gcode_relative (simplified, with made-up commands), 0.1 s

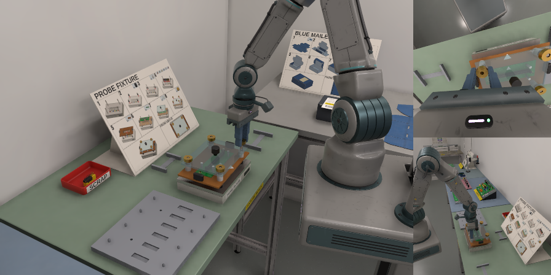R 374 -138 126, 0 0 -100, 38 93 0, 27. Base. Camera 204 920 725, 23 -84 -48, -97 -26 0

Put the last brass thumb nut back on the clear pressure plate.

G91 G1 X0.2 Y-0.5 Z-4.9 A0.0 B0.0 C0.0 S21.0
